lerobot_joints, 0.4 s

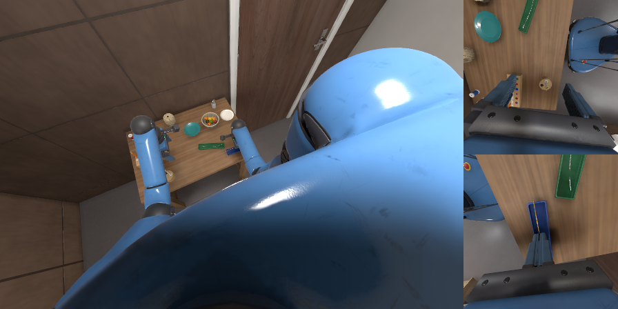R joints 19 3 80 1 -84 87, 432 -333 841, 0 1 -100, 96 -27 0, 1. L joints -23 23 93 4 -112 96, 528 13 1054, 4 -8 -100, -95 31 -6, 94. Torso joints 831. Camera 79 -35 1734, 33 -24 -91, -59 -81 0
{"right_j1.pos": 18.8, "right_j2.pos": 3.5, "right_j3.pos": 80.5, "right_j4.pos": 0.5, "right_j5.pos": -83.9, "right_j6.pos": 86.7, "right_grip.pos": 1, "left_j1.pos": -22.9, "left_j2.pos": 22.6, "left_j3.pos": 92.8, "left_j4.pos": 3.6, "left_j5.pos": -111.5, "left_j6.pos": 95.8, "left_grip.pos": 100, "t1.pos": 830.9}

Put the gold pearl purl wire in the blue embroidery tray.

{"right_j1.pos": 21.9, "right_j2.pos": 4.7, "right_j3.pos": 78.0, "right_j4.pos": 0.0, "right_j5.pos": -82.8, "right_j6.pos": 85.2, "right_grip.pos": 5, "left_j1.pos": -22.8, "left_j2.pos": 22.6, "left_j3.pos": 92.8, "left_j4.pos": 3.6, "left_j5.pos": -111.5, "left_j6.pos": 95.8, "left_grip.pos": 100, "t1.pos": 830.9}
